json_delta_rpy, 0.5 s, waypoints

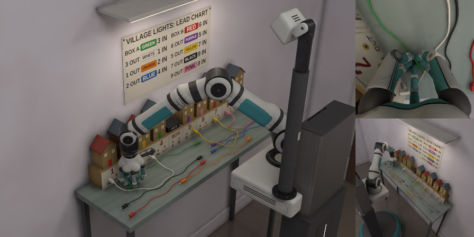R 534 383 879, 4 -12 -99, -30 95 -12, 20, tips 0 -15 146, 14 -4 146, 13 14 146, -12 15 147, -13 -4 146. Base. Camera -800 1597 2229, 58 -64 -50, -74 -67 1

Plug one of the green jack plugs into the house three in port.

{"arm": {"position": {"x": -1.1, "y": 2.4, "z": 2.7}, "grip": 0.00, "thumb": {"thumb_x": 0.0, "thumb_y": 2.7, "thumb_z": -1.3}, "index": {"index_x": -4.1, "index_y": 1.0, "index_z": -2.3}, "middle": {"middle_x": -6.5, "middle_y": -5.7, "middle_z": -2.6}, "ring": {"ring_x": 6.0, "ring_y": -6.2, "ring_z": -3.0}, "little": {"little_x": 3.7, "little_y": 1.7, "little_z": -2.8}}}
